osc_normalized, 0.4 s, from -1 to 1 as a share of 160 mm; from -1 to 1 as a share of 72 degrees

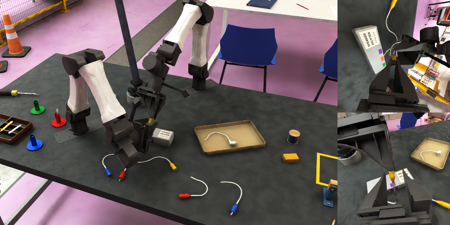R 286 -97 954, -28 87 -40, 92 36 13, 44. L 275 -79 965, 32 -63 -71, 18 -70 69, 12. Camera 1115 -555 1680, -68 44 -59, 54 84 0

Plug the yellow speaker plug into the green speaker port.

[-0.012, -0.005, -0.017, 0.068, 0.041, 0.010, -0.16, 0.000, 0.000, 0.000, 0.000, 0.000, 0.000, 0.93]
